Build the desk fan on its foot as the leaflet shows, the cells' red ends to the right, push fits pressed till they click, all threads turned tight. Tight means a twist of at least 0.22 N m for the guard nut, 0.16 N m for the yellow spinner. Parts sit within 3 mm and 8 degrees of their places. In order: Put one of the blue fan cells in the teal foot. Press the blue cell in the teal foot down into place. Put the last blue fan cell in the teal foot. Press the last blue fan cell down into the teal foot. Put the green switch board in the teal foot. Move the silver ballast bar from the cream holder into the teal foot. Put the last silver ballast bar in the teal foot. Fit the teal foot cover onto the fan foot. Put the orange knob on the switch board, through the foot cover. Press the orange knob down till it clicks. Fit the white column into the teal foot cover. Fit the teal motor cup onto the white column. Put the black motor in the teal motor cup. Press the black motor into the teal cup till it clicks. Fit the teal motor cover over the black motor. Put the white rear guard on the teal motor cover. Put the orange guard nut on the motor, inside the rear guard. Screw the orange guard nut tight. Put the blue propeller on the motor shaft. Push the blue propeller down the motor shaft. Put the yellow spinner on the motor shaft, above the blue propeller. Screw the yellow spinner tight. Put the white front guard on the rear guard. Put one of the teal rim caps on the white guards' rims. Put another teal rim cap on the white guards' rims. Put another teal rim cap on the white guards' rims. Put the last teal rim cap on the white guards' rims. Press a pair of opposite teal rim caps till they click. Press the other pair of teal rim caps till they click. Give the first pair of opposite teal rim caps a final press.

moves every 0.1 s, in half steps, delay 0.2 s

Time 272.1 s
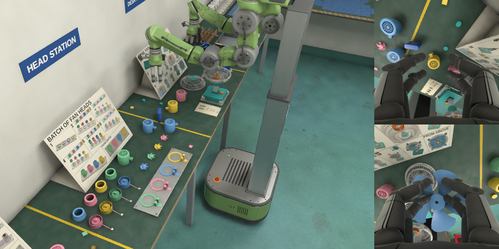C540 R517750734500600501560499580017t518483646i518517646m482519647r482481647e586704701 L466750638500600500487500599039t518528646i518473647m482472646r482528647e537704611

Rr500533483 B490498500
Rm500467484 B490499500
B490499500
Rr500534483 B491499500
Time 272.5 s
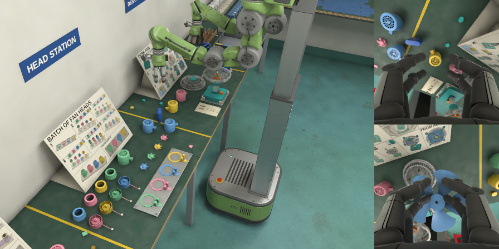C540 R521751733500600501560499580017t518483646i518517646m482519647r482481647e590704700 L471750637500600500487500599039t518528646i518473647m482472646r482528647e541704611

B491498500
Rm500466483 B492498500
R502500500 B493499500
Rr500535482 B495500500
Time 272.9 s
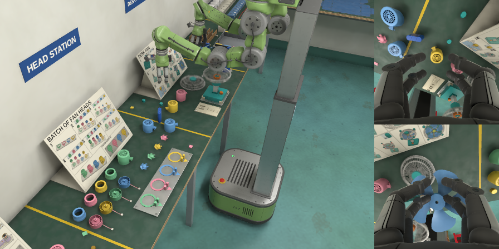C540 R525750731500600501560499580017t518483646i518517646m482519647r482481647e594704699 L475750636500600500487500599039t518528646i518473647m482472646r482528647e545704609

Rm500465483 B496500501
Rm500465482
B499499500
Rr500536481 B499499499
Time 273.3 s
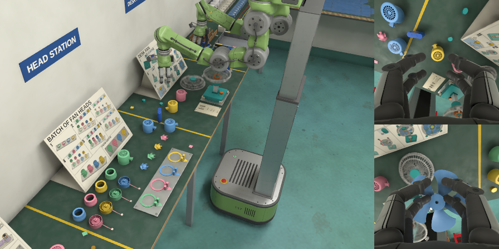C540 R528751731500600501560500580017t518483646i518517646m482519647r482481647e596704698 L477749635500600500487500599039t518528646i518473647m482472646r482528647e548703609

Rm500464482 B498500500
B496500500
Rm500464481 B495499500
B494499500
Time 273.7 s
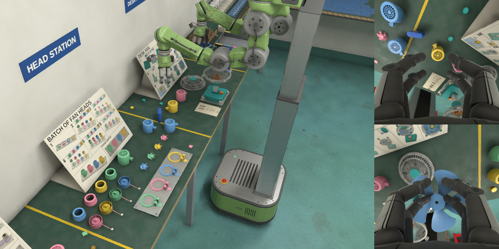C540 R528751731500600501560499580017t518483646i518517646m482519647r482481647e597704698 L478750635500600500487500599039t518528646i518473647m482472646r482528647e548703609

B492499501
B491499500
Rr500537480 B491498500
B491498500
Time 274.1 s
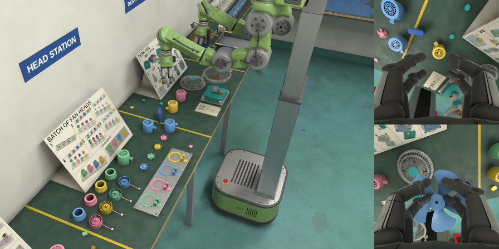C540 R531751730500600501560499580017t518483646i518517646m482519647r482481647e600704697 L480750634500600500487500599039t518528646i518473647m482472646r482528647e551703608

B490498501
B490499500
B490499500
Rm500464480 B491499500
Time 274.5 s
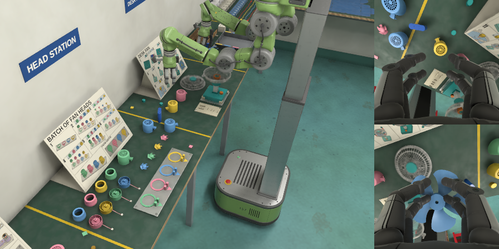C540 R535751729500600501560499580017t518483646i518517646m482519647r482481647e604704697 L484750633500600500487500599039t518528646i518473647m482472646r482528647e555703607

B491499500
B492499500
B494499500
B495499501
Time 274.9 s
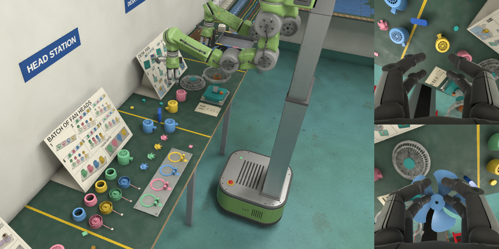C540 R539750728500600501560499580017t518483646i518517646m482519647r482481647e608704695 L489749632500600500487500599039t518528646i518473647m482472646r482528647e559703606

Rm500464480 B496499500
hold
B499500500
hold
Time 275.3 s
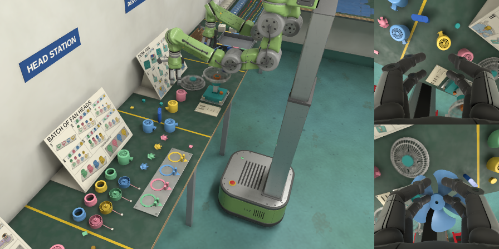C540 R541751727500600501560499580017t518483646i518517646m482519647r482481647e610704695 L491750631500600500487500599039t518528646i518473647m482472646r482528647e562703605

B498499500
B496499500
B494499500
B493499500
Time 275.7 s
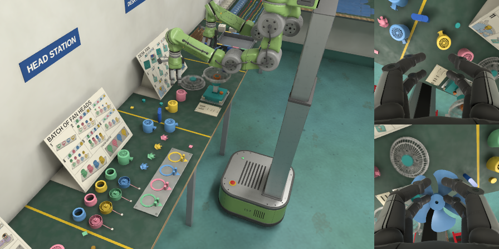C540 R542751727500600501560499580017t518483646i518517646m482519647r482481647e611704695 L491750631500600500487500599039t518528646i518473647m482472646r482528647e562703605

B493499500
B492499500
B491499501
B490498501
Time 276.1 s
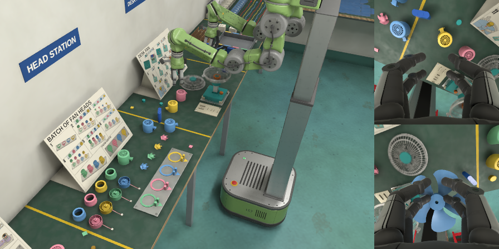C540 R545750726500600501560499580017t518483646i518517646m482519647r482481647e613704694 L495749631500600500487500599039t518528646i518473647m482472646r482528647e565703604

B490498500
B490499500
B490499500
B490498500
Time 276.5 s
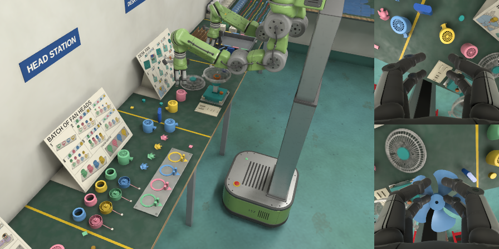C540 R549751725500600501560499580017t518483646i518517646m482519647r482481647e617704693 L498750629500600500487500599039t518528646i518473647m482472646r482528647e569703603

B491498500
B493499500
B494499500
B495499500
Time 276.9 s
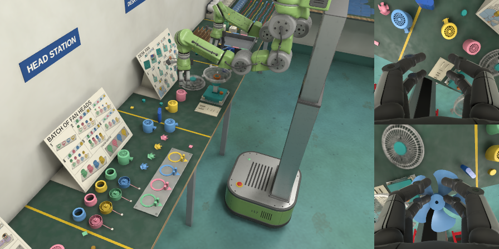C540 R553750724500600501559499580017t518483646i518517646m482519647r482481647e622704692 L503750628500600500487500599039t518528646i518473647m482472646r482528647e574703602

B496500500
B497500500
hold
B499500501
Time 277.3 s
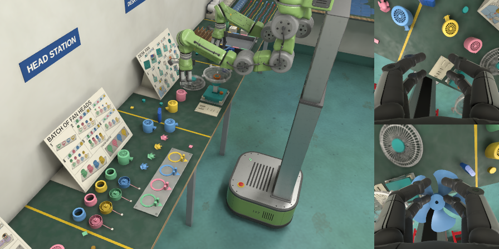C540 R555751724500600501559499580017t518483646i518517646m482519647r482481647e624704692 L505750628500600500487500599039t518528646i518473647m482472646r482528647e576703602

B498500500
B496499500
B494499500
B492499500
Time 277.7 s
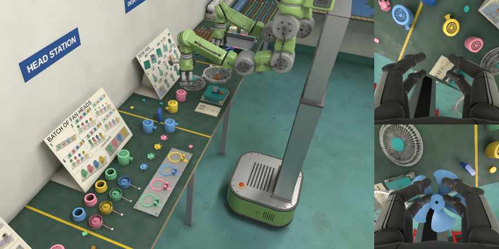C540 R556751723500600501559499580017t518483646i518517646m482519647r482481647e624704691 L506750628500600500487500599039t518528646i518473647m482472646r482528647e577703601

B491499500
B491498501
B490498501
B490498500
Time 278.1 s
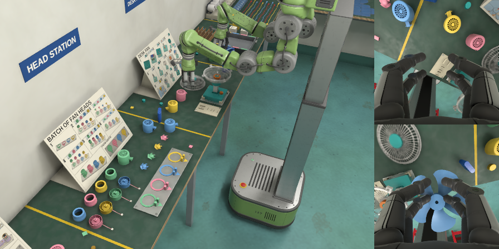C540 R559751723500600501559499580017t518483646i518517646m482519647r482481647e628704690 L509750627500600500487500599039t518528646i518473647m482472646r482528647e580703601

B491499500
B492499500
B493499500
B494499500
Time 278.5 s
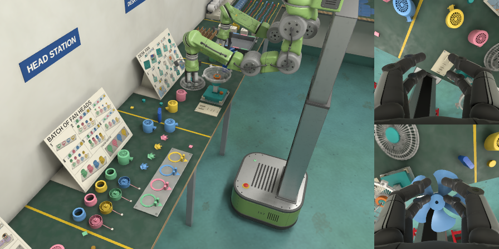C540 R563751722500600501559499581017t518483646i518517646m482519647r482481647e632704690 L513750626500600500486500599039t518528646i518473647m482472646r482528647e584703600

B496499500
hold
hold
hold
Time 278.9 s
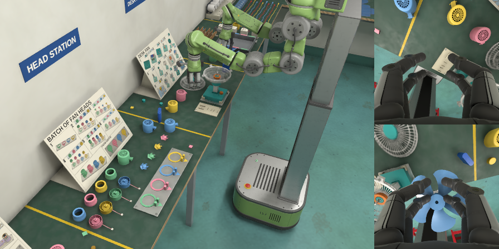C540 R566750721500600501559499581017t518483646i518517646m482519647r482481647e634704689 L516749625500600500486500599039t518528646i518473647m482472646r482528647e586703599

hold
hold
hold
R503480495503494505500
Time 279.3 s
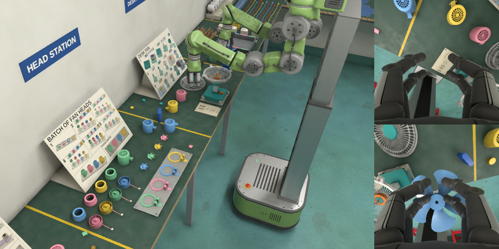C540 R566751721500600501559499581017t518483646i518517646m482519647r482481647e634704689 L515750625500600500487500599039t518528646i518473647m482472646r482528647e586703599

R498462487506488509500
R489462461509478514500
R478470436512468521500
R471484421513462527500
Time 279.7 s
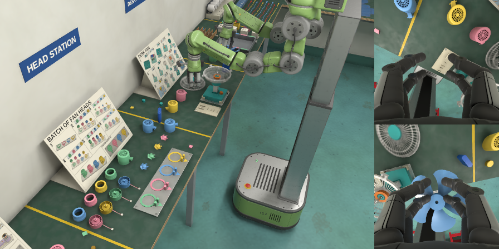C540 R565747720496600503556500583017t518483646i518517646m482519647r482481647e636703688 L516750625500600500487500599039t518528646i518473647m482472646r482528647e587703599

R469496412510460531500
R469500410508460530500
R467500410505464527500
R465498409502478519500
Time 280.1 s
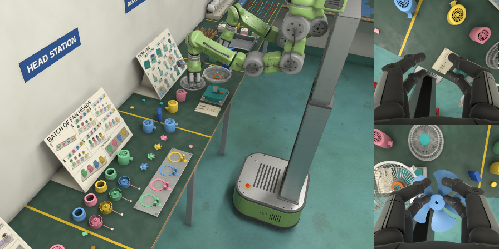C540 R558743704476597508531499595017t518483646i518517646m482519647r482481647e644708681 L516750625500600500487500599039t518528646i518473647m482472646r482528647e587703599

R465496411500492508500
R469506422
R475520440
R487530465
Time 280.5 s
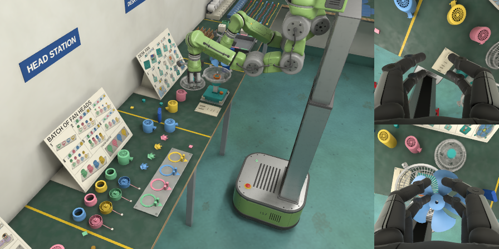C540 R550742684462592506514499599017t518483646i518517646m482519647r482481647e646712678 L516749625500600500487500599039t518528646i518473647m482472646r482528647e586703599

R496530487
R504518499498498502500
hold
hold
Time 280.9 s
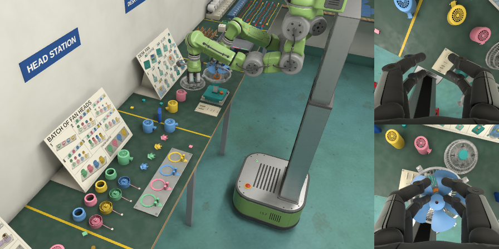C540 R546748675462592506514499599017t518483646i518517646m482519647r482481647e644713677 L515750625500600500487500599039t518528646i518473647m482472646r482528647e587703599

hold
R500508500495500503500
R500514500491500504500
R502514502
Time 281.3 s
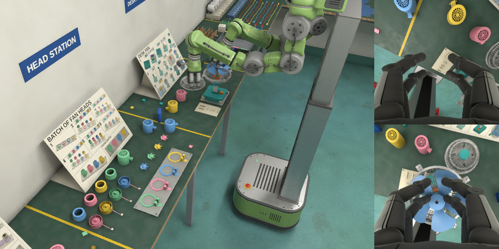C540 R547749675461592505514500599017t518483646i518517646m482519647r482481647e644714677 L516749625500600500487500599039t518528646i518473647m482472646r482528647e587703599

R504512501
R504512501498500500500
R502510498
hold
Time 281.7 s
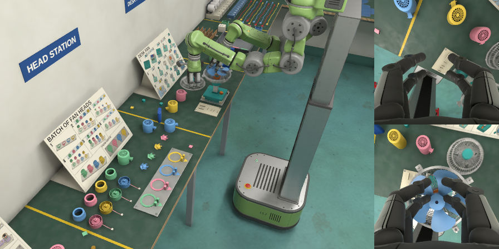C540 R546752676460592501514504599017t518483646i518517646m482519647r482481647e646715678 L516750625500600500487500599039t518528646i518473647m482472646r482528647e587703599

R502500500
hold
hold
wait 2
R502506498
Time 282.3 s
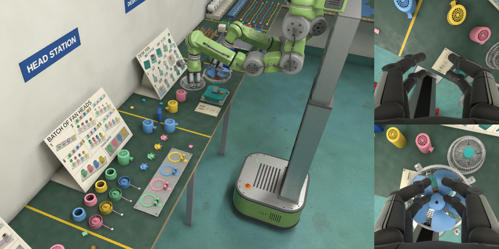C540 R546754675460592501514505599017t518483646i518517646m482519647r482481647e646716678 L516750625500600500487500599039t518528646i518473647m482472646r482528647e586703599

R502514498
R502516500
R502516500t500497500i500504500m500466481r500534481
Rt500491500i500509500m500472484r500528484
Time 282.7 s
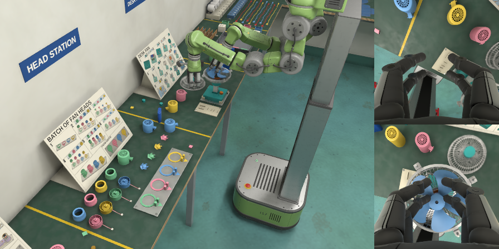C540 R546755675460592501514505599017t518483646i518517646m482519647r482481647e646716678 L516750625500600500487500599039t518528646i518473647m482472646r482528647e586703599

Rt500489500i500511500m500476485r500525485
Rm500478487r500523486
Rm500480488r500522488
Rm500481490r500520489
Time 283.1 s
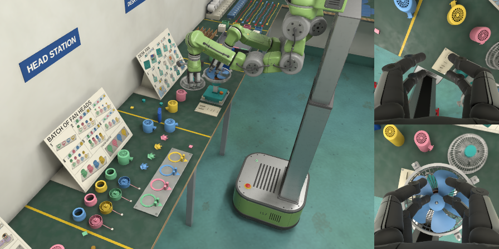C540 R546757675460592501514505599035t518474647i518525646m482519645r482480645e647717678 L516750625500600500487500599039t518528646i518473647m482472646r482528647e586703599

R502496500m500482492r500519491
R504482499500500498500m500484493r500517492
R506470499503500495500m500485494r500516493
R507472497505500485500m500487495r500514494
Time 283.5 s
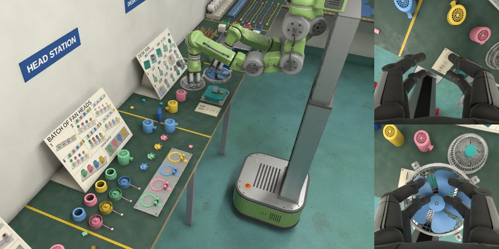C540 R546757675460592501514505599040t518472646i518528646m482519643r482480644e647717678 L516750625500600500487500599039t518528646i518473647m482472646r482528647e587703599

R509484496505500476500m500488496r500513495
R507490497504500482500m500489497r500511496
Rm500506503r500493503
Rm500516505r500483506
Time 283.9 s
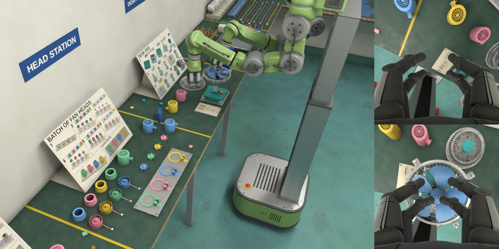C540 R547753675471596504514501599040t518472646i518528646m482510640r482491640e641713677 L516749625500600500487500599039t518528646i518473647m482472646r482528647e587703599

Rm500517505r500483506
Rr500488503
hold
Rm500503501
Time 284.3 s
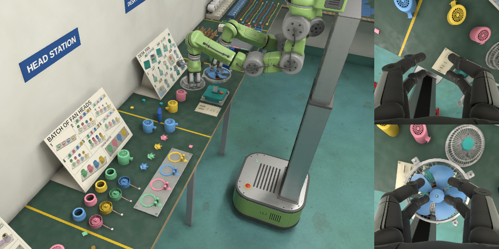C540 R548753675473596504514500599040t518472646i518528646m482524646r482476646e640713677 L516750625500600500487500599039t518528646i518473647m482472646r482528647e587703599

hold
R504500501
Rr500500501
hold
hold
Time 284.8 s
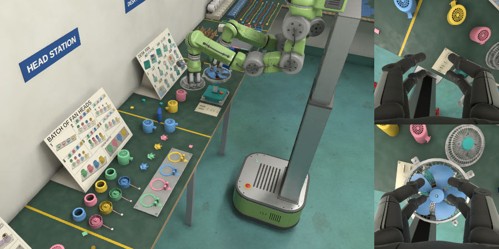C540 R548753675473596504514500599040t518472646i518528646m482528647r482472646e640713677 L516750625500600500487500599039t518528646i518473647m482472646r482528647e587703599

Rt500505500i500495500m500494500r500505500
Rt500511500i500489500m500488500r500510500
Rt500512500i500489500m500487500r500513500
Ri500492500m500492500r500508500
Rt500510496i500485495m500484494r500516494
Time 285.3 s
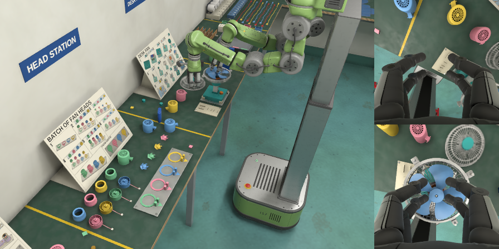C540 R548754675473596504514500599026t518479647i518522646m482521647r482478647e640713677 L516750625500600500487500599039t518528646i518473647m482472646r482528647e587703599

Rt500501500i500499500m500497500r500503500
Rt500503500i500496499m500495499r500505499
Rt500513495i500482492m500482491r500519491
Rt500500501i500501501m500503501r500498501
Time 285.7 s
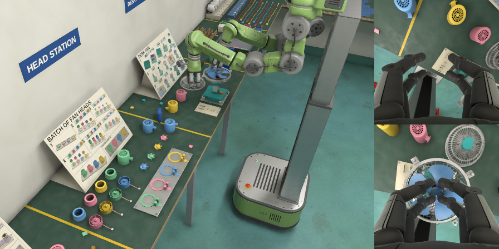C540 R548754675473596504514500599009t518487645i518512645m482510645r482489645e640713677 L516750625500600500487500599039t518528646i518473647m482472646r482528647e587703599

Ri500504503
R502502498m500507503
R502508498
R502514500
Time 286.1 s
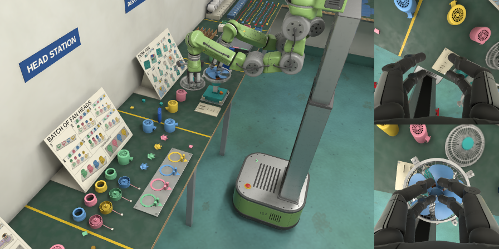C540 R548754675473596504514500599006t518488646i518511646m482511646r482489646e640713677 L516750625500600500487500599039t518528646i518473647m482472646r482528647e587703599

R502520500i500501500
R502524500
R502524500
R504524501
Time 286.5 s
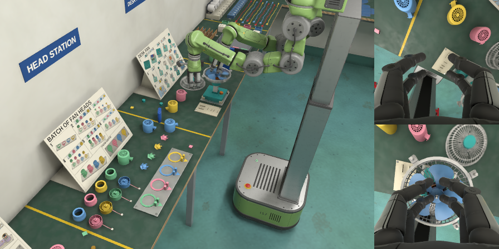C540 R548757675473596504514500599009t518487647i518513647m482512646r482487646e640714677 L516750625500600500487500599039t518528646i518473647m482472646r482528647e587703599

R506524501
R504516501t500494500i500506500m500510502r500491502
R504502501t500493500i500507500m500513503r500487503
R504488501m500515503r500485503
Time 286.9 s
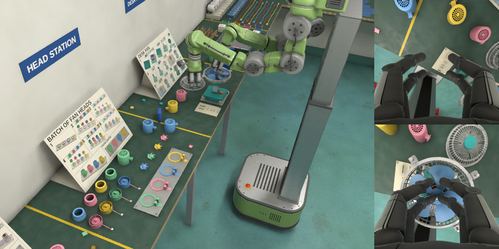C540 R548758675472596504514500599010t518487647i518513647m482510645r482489645e640714677 L516749625500600500486500599039t518528646i518473647m482472646r482528647e586703599

R504474501m500514503r500487503
R504472501m500504501r500496501
Rm500498500r500502500
R504496499m500495499r500505499
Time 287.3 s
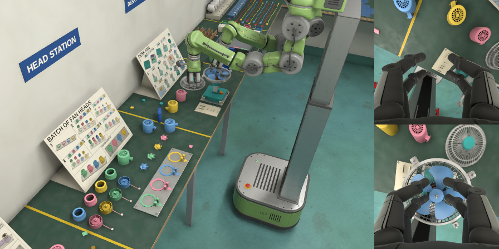C540 R548754675473596504514500599023t518480647i518520647m482525648r482475648e640713677 L515750625500600500487500599039t518528646i518473647m482472646r482528647e586704599

hold
hold
hold
R503478505
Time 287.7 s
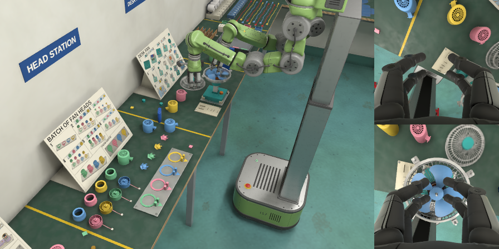C540 R548753675473596504514500599024t518480647i518520647m482521647r482479647e640713677 L516750625500600500486500599039t518528646i518473647m482472646r482528647e587703599

R506456511500504500500t500497500i500503500m500502500r500498500
R513446537501508496500t500493500i500508500m500507500r500493500
R521448567499512494500t500493500
R527458589498514491500i500505500
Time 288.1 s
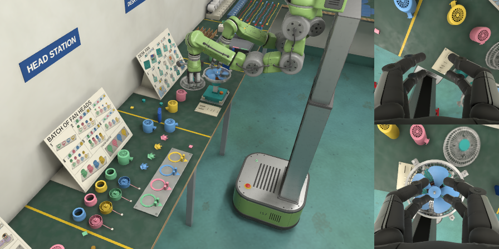C540 R549747677473596504516500599026t518478647i518521647m482521647r482479647e639711677 L516750625500600500487500599039t518528646i518473647m482472646r482528647e587703599

R531470600498516489500
R534480605498518489500
R538486604498520489500
R543492602498522489500
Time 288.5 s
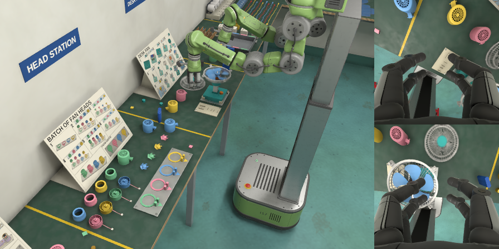C540 R555739697480598505527500596038t518473647i518527647m482527647r482473647e638706681 L516750625500600500486500599039t518528646i518473647m482472646r482528647e586703599

R547494599498520489500
R550496598498520489500
R554500597496520489500
R556506595496520489500
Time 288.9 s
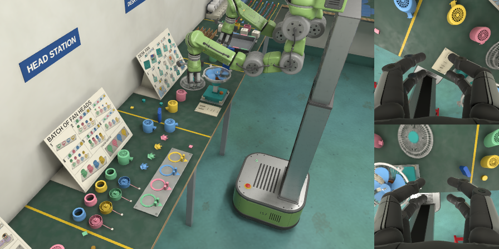C540 R564738719488599505541500591039t518473647i518527647m482528647r482473647e638702686 L516750625500600500487500599039t518528646i518473647m482472646r482528647e587703599

R559512593496520491500
R561516590498518491500
R565522584498516491500
R566532579497512493500
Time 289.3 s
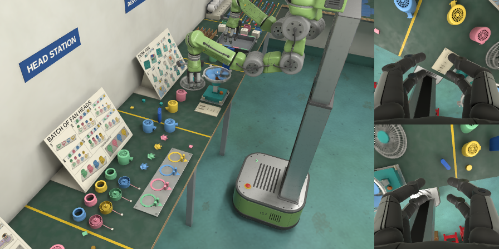C540 R577740740496600502555501584039t518473647i518527647m482528647r482473647e638699693 L516750625500600500487500599039t518528646i518473647m482472646r482528647e587703599

R565544574499508496500
R560560565500504498500
R552572555
R542586543
